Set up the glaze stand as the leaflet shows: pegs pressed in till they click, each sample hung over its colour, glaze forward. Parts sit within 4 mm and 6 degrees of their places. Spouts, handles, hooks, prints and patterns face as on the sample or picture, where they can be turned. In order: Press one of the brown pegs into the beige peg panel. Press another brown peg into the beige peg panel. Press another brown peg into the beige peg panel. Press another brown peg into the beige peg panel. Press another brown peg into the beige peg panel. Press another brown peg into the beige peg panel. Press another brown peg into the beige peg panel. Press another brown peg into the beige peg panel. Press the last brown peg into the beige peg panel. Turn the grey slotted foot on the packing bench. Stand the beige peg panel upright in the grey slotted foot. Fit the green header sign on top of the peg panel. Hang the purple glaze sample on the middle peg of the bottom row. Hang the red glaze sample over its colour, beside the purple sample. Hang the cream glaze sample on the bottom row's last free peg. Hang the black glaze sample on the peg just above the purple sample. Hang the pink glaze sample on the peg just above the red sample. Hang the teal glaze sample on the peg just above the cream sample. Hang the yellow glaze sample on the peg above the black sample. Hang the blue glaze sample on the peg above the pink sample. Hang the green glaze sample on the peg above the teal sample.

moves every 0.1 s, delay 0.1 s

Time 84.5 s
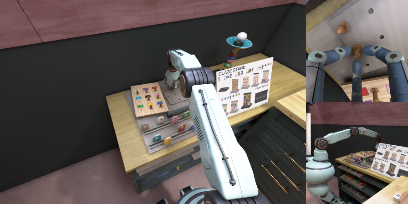C548 R531660429506600508440510420028t500478647i519511647m481511647e537576340

R500507501
R500504501
R500502500
hold
hold
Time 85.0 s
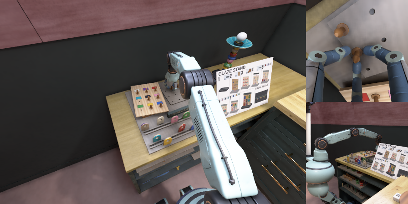C548 R532663429505600508440510420028t500478647i519511647m481511647e537579341

Rt500505500i495497500m504497500
hold
Rt500505500i495497500m505498500
Rt500505500i495497500m505498500
Rt500505500i495497500m505498500
Rt500505500i495497500m505497500
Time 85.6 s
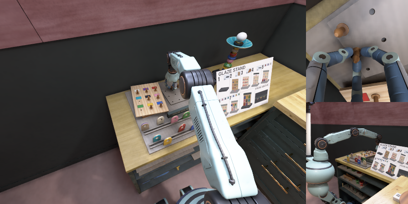C548 R532663429505600508440510420016t500484647i514508647m486508647e537579341

Rt500505500i494497500m505497500
Rt500501500i498499500m505497500
Rt500503498i496498497m503498498
Rt500506497i492496495m506496496
Rt500505497i493497496m505497496
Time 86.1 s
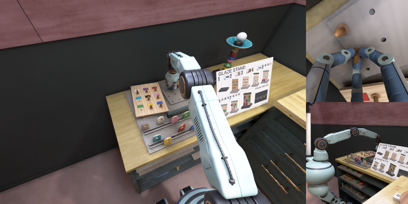C548 R532663429505600508440510420008t500487647i511506648m490506648e537579341

Rt500504498i495497497m504498497
hold
hold
R500498500
R500495500
